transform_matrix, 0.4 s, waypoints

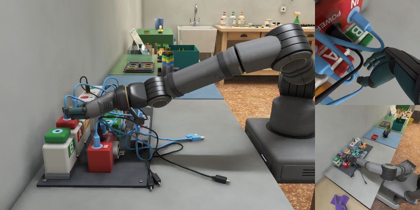R 691 151 154, 85 -51 -16, 51 86 -3, 28, tips 12 19 104, 18 60 105, 3 60 105. Base. Camera 476 863 415, 0 -94 -33, -100 0 0
matrix: -0.157 0.510 0.846 0.691 0.055 0.860 -0.508 0.151 -0.986 -0.033 -0.163 0.154; gripper: 0.028; thumb: 0.012 0.019 0.104; index: 0.018 0.060 0.105; middle: 0.003 0.060 0.105
base: 0.000 0.000 0.000

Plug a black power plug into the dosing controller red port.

matrix: -0.540 0.508 0.671 0.602 0.297 0.861 -0.413 0.180 -0.787 -0.024 -0.616 0.163; gripper: 0.029; thumb: 0.013 0.019 0.104
